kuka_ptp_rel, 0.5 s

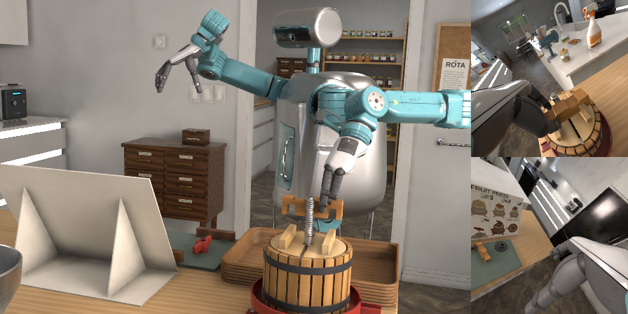R joints 112 11 -67 96 71 -110 77, 457 -4 423, 0 0 -100, 100 0 0, 96, tips 15 -12 123, 21 106 124, 4 106 125. L joints 92 140 -84 123 72 -60 60, 199 631 239, 21 -10 -97, -42 -91 0, 9, tips 16 -31 124, 16 -64 125, 6 -45 63. Torso joints 359. Base. Camera 518 1595 506, -14 -97 -18, -99 14 3

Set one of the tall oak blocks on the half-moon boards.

L: PTP_REL {A1 0.75, A2 -0.38, A3 -4.26, A4 -0.32, A5 -3.21, A6 2.62, A7 1.20}
L: GRIP(0.0)
